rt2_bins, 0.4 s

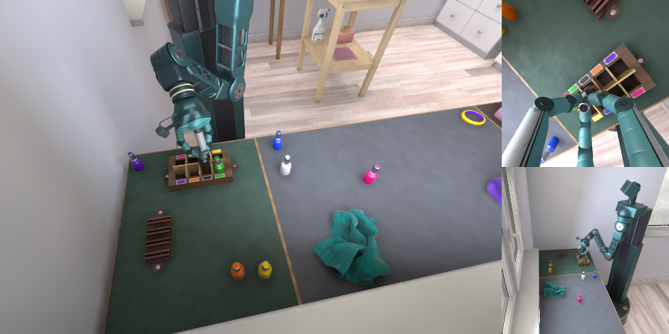R 265 -273 117, 25 -7 -97, -96 14 -26, 10, tips 0 -13 151, 12 7 151, -12 7 151. Base. Camera 689 -418 622, -47 36 -80, 61 79 -1

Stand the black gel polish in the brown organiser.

0 128 128 106 128 128 128 225 128 128 128 128 128 127 128 129 128 128 128 128
